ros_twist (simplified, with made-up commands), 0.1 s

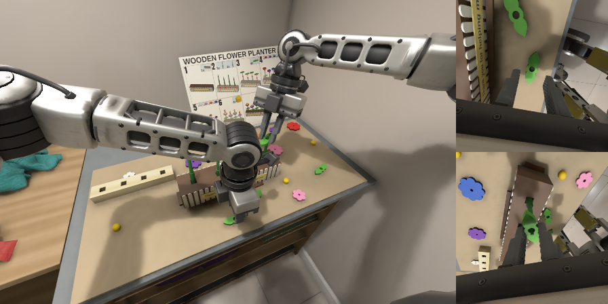R 465 -204 978, -18 22 -96, -77 -64 0, 20. L 327 -84 882, 0 0 -100, -100 -10 0, 37. Base. Head -13 44. Camera 120 -18 1285, 70 -16 -69, -22 -98 0

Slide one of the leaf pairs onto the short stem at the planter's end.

right_twist: {linear: {x: -0.002, y: 0.001, z: -0.034}, angular: {x: 0.00, y: 0.00, z: 0.00}}
right_gripper: {position: 0.000}
left_twist: {linear: {x: 0.000, y: 0.000, z: 0.000}, angular: {x: 0.00, y: 0.00, z: 0.00}}
left_gripper: {position: 0.037}
cmd_vel: {linear: {x: 0.000, y: 0.000}, angular: {z: 0.00}}
head: {pan: 0.00, tilt: 0.00}
